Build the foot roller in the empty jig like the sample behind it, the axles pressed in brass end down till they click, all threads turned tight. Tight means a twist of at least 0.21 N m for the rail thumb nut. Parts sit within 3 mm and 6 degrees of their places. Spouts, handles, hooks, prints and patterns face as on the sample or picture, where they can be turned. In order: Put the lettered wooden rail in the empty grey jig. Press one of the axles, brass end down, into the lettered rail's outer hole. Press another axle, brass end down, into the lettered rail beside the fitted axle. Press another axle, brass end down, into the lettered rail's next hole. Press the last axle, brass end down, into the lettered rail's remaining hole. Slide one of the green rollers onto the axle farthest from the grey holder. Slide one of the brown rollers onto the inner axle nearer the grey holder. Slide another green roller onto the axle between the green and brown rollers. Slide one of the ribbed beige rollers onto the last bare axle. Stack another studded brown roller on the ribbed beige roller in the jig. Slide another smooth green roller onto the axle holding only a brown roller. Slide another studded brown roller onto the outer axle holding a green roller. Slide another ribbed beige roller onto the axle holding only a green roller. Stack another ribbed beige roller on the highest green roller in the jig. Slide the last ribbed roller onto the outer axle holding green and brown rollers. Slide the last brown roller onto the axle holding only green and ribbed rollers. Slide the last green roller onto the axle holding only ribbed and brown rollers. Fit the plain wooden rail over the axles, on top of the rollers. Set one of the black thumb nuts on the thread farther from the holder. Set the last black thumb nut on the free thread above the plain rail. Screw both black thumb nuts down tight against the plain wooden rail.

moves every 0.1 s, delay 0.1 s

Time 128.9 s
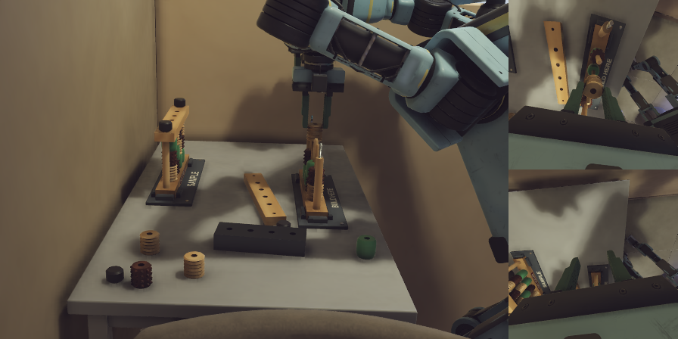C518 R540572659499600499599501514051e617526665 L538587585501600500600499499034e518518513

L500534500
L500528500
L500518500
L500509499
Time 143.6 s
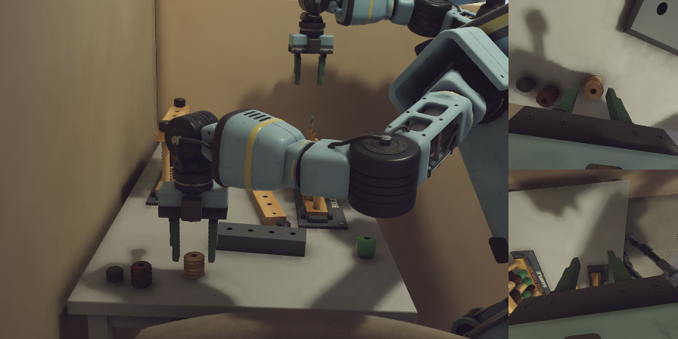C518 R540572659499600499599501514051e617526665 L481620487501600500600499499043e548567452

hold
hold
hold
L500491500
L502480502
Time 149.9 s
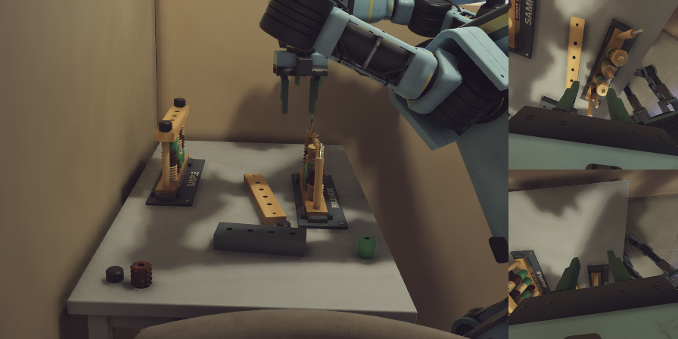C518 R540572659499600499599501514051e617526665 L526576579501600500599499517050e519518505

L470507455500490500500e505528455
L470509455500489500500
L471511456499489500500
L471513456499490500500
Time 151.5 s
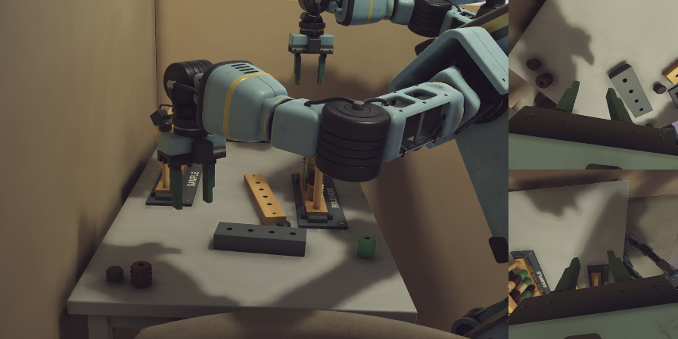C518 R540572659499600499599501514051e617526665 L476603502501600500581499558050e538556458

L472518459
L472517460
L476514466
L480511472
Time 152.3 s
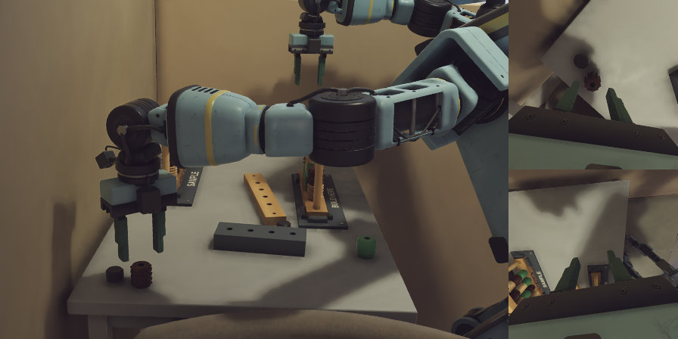C518 R540572659499600499599501514051e617526665 L460614477501600500581499558050e534553461

L500500500
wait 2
L500507501
L500513501
L500514500
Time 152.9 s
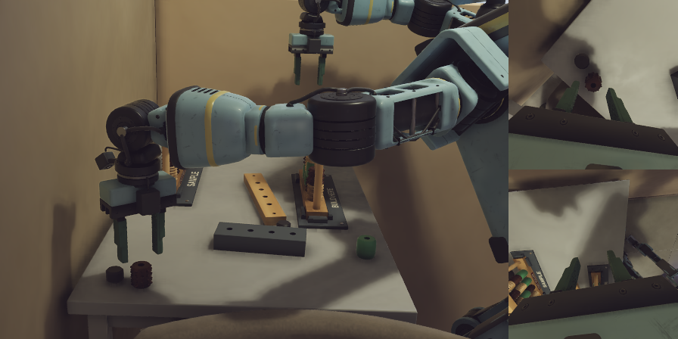C518 R540572659499600499599501514051e617526665 L460615477501600500581499558050e534553462

L500511500
L500507500
hold
hold
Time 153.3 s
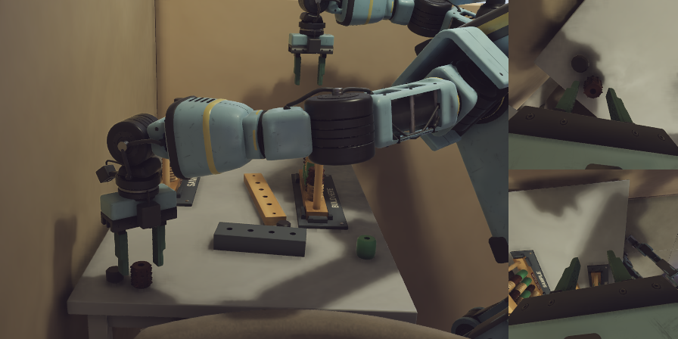C518 R540572659499600499599501514051e617526665 L460620477501600500581499558050e534553462

L500499500500500500472
hold
hold
hold
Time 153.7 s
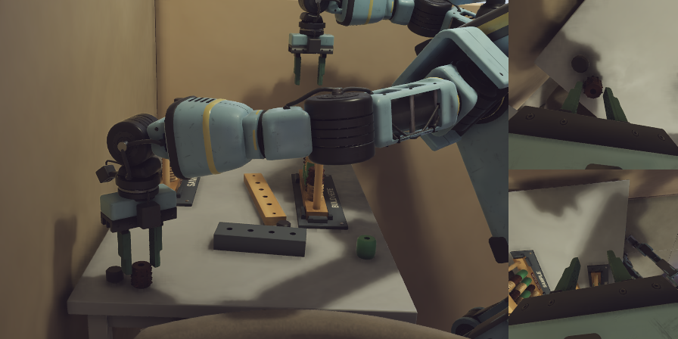C518 R540572659499600499599501514051e617526665 L460620477501600500581499558036e534553462

hold
hold
L500492500
L501482502500502500500
L503474511500505500500
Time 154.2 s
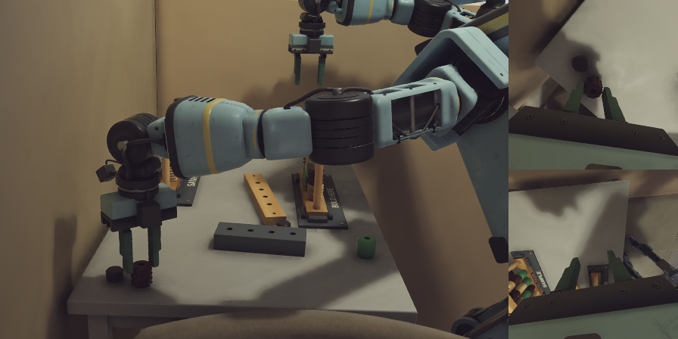C518 R540572659499600499599501514051e617526665 L460618477501600500581499558035e534553462

L506471521500507500500
L511471531500509500500
L515474539500510499500
L518478543500511499500
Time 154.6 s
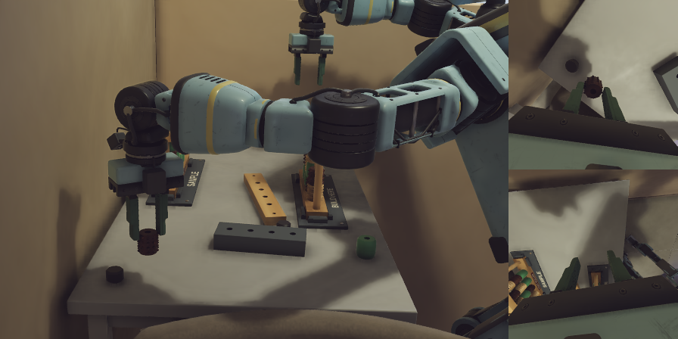C518 R540572659499600499599501514051e617526665 L463606485500600500587500549035e535553461

L519480544500511500500
L522482543501511500500
L524484543501511499500
L525485543500510499500
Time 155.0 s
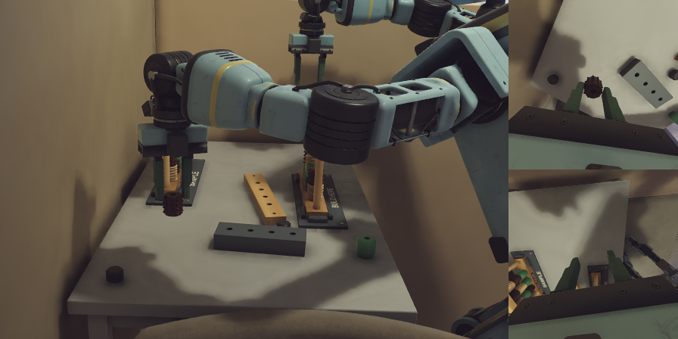C518 R540572659499600499599501514051e617526665 L471597504500600499594500534035e534551462

L527486543500510500500
L529487542501511500500
L529488541501511499500
L530488541500511499500e490487512
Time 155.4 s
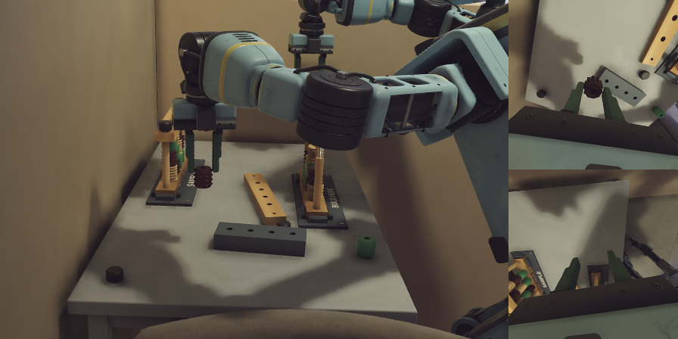C518 R540572659499600499599501514051e617526665 L483591523500600499598500518035e531547465

L532489540500510499500
L532491539500509499500
L532489539501508500500
L534490538
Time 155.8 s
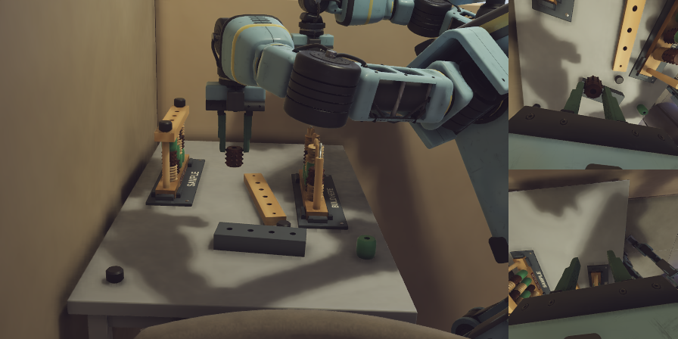C518 R540572659499600499599501514051e617526665 L497586541501600499600499503035e527540472

L535491537
L536492537
L535492537e491479529
L535493537e491481532
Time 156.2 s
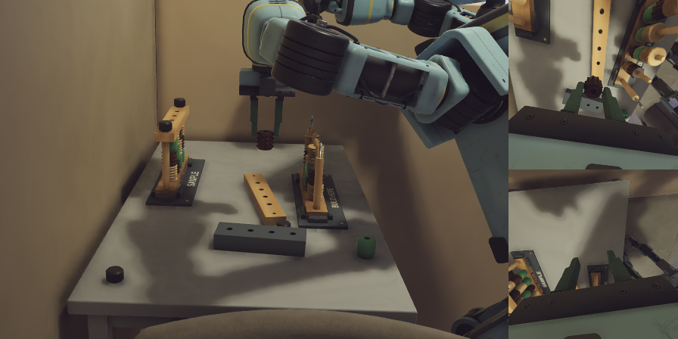C518 R540572659499600499599501514051e617526665 L512582557500600499600500499035e523530482

L536494537
L535495537
L533496536
L528497532
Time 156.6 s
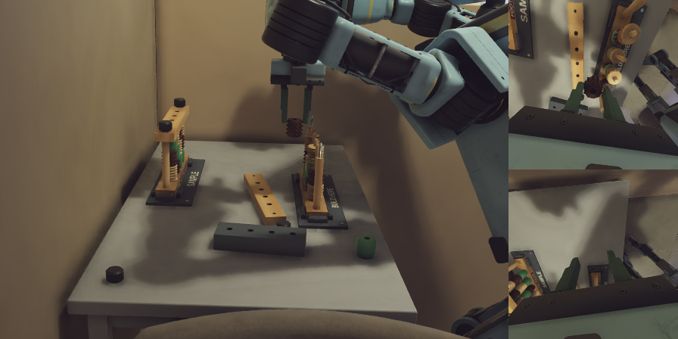C518 R540572659499600499599501514051e617526665 L528579573500600499600500499035e520520497

L521498525
L513499517e499495519
L507500510
L503500504
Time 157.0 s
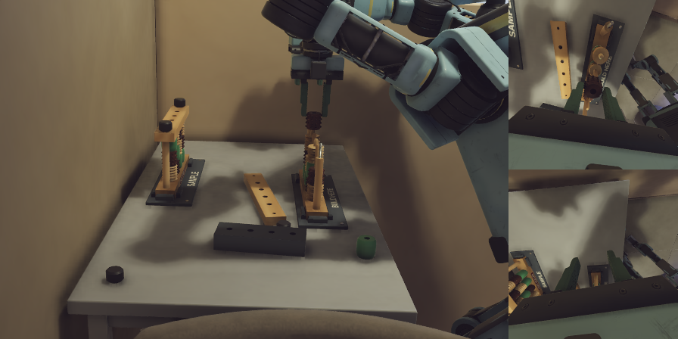C518 R540572659499600499599501514051e617526665 L538578585501600499600499499035e520514511

hold
hold
hold
hold
L500505500
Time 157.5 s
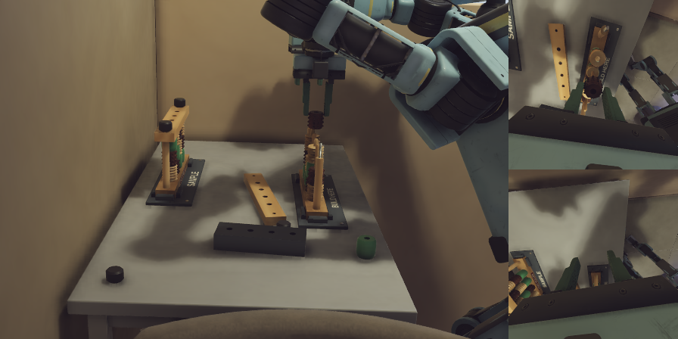C518 R540572659499600499599501514051e617526665 L538578586501600500600499499035e520514512

L500511500
L500513500
L499515500
L500521500
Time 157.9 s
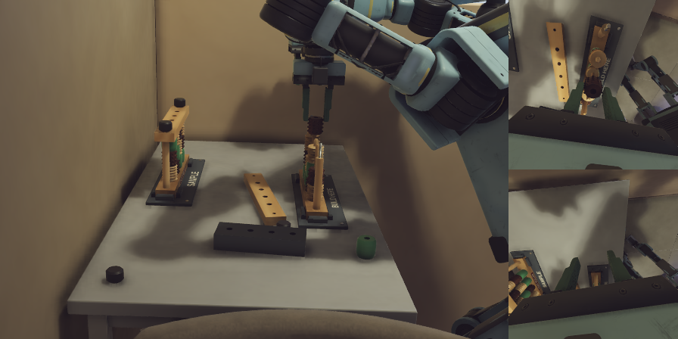C518 R540572659499600499599501514051e617526665 L538582586501600500600499499035e519515512

L500527500
L500524500
L500517500
L500509500
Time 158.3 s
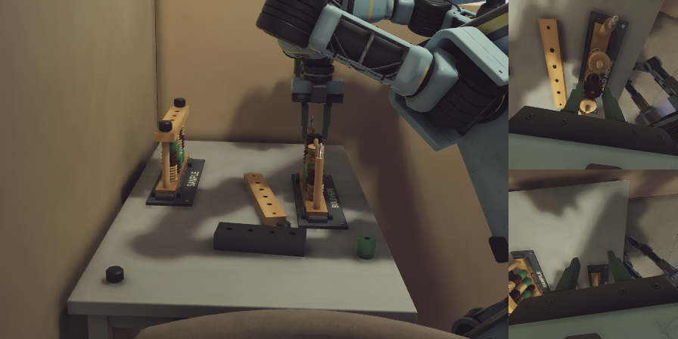C518 R540572659499600499599501514051e617526665 L538592586501600500600499499035e518518514

hold
hold
L500500500500500500512
hold
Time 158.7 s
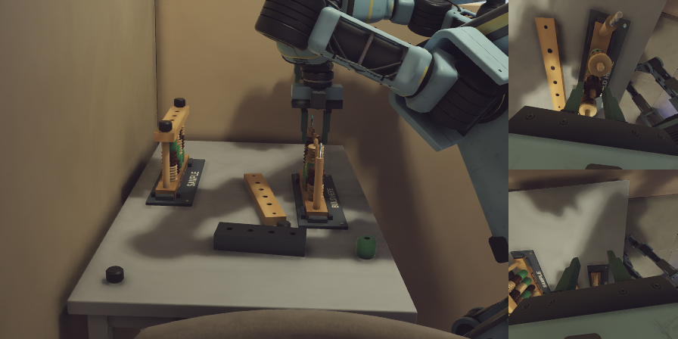C518 R540572659499600499599501514051e617526665 L538594586501600500600499499035e517519515

hold
hold
L500499500
L500493500e500501498
L500485500500501500500
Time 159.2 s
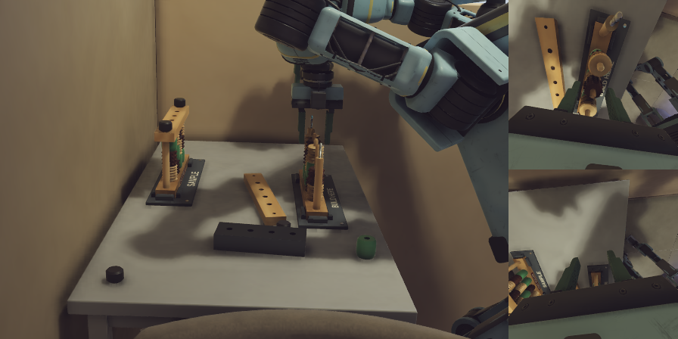C518 R540572659499600499599501514051e617526665 L538594586501600500600499499047e517519515

L500475500500502500500
L500467500500504500500
L500465500500508500500
L500469500500511500497
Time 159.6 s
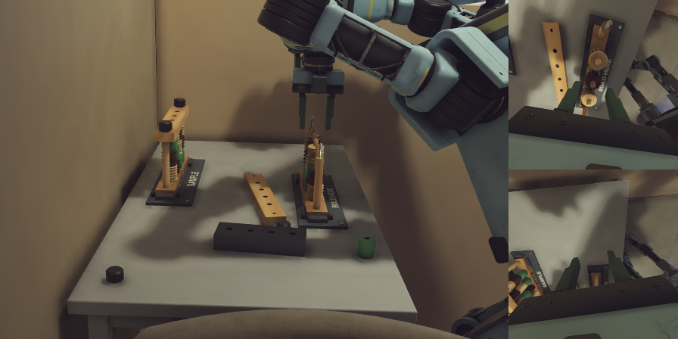C518 R540572659499600499599501514051e617526665 L538584586501600500600499496047e519516513

L500476500500510500500
L500485500500506500500
L500493500500503500500
hold
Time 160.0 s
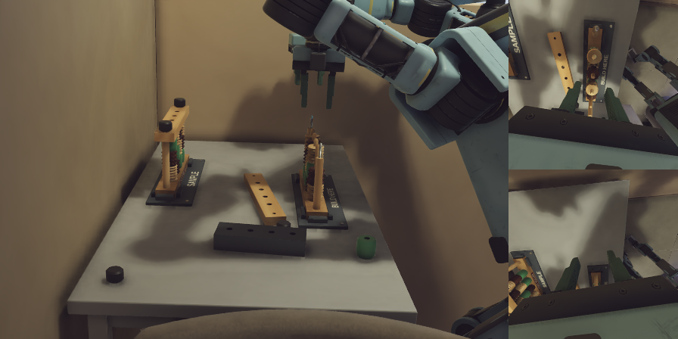C518 R540572659499600499599501514051e617526665 L538573586501600500598499483044e521512511

hold
hold
L500500500
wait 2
B499501501
B498505504
B495510509
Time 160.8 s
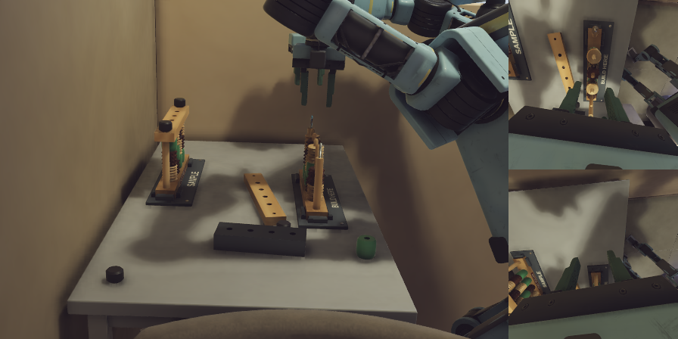C518 R540573658499600499599501514051e617526664 L538572585501600500598499482044e521512511

B492515514
B490520519
B488524522
B485528526
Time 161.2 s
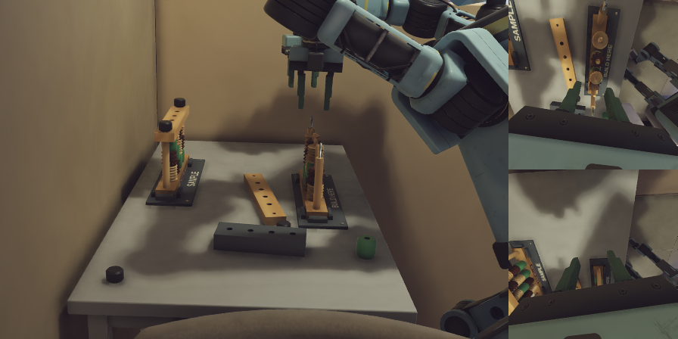C518 R534572647499600499598501518051e611526656 L535572574501600500599499486044e521512499

B483530528
B482532531
B482534532
B482535533
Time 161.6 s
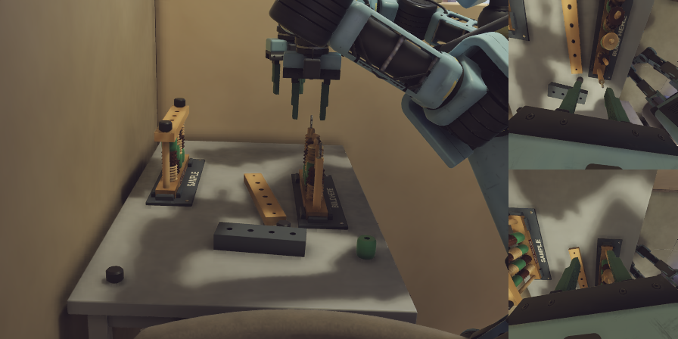C518 R523572622499600499596501527051e599526638 L531572550501600500600499494044e523512473

B481536533
B481535532
B482533531
B484531529
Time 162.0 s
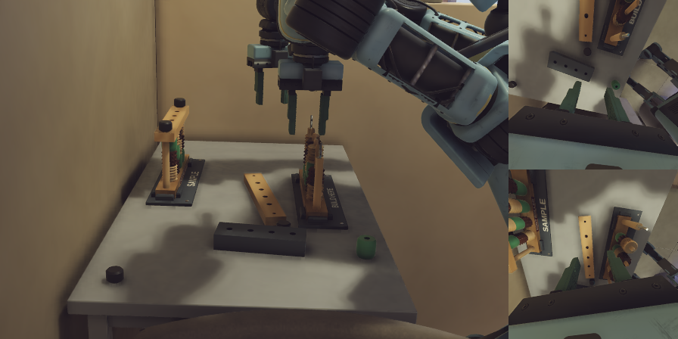C518 R513573592500600499593501536051e587526615 L528573520501600500600499505044e528512444

B486528526
B487524523
B489520519
B491516515
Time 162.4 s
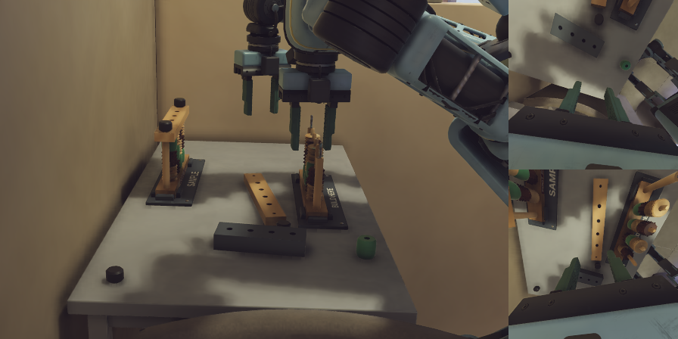C518 R507573566500600499590501544051e579526596 L528573496501600500599499513044e535512420

B494511511
B497506506
hold
hold
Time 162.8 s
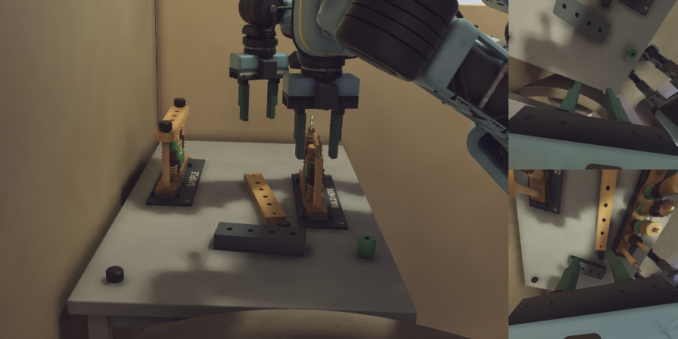C518 R506572555500600499588501547051e576526587 L529572486501600500599499516044e538512410

hold
hold
hold
R506504495500503500500 L496500493
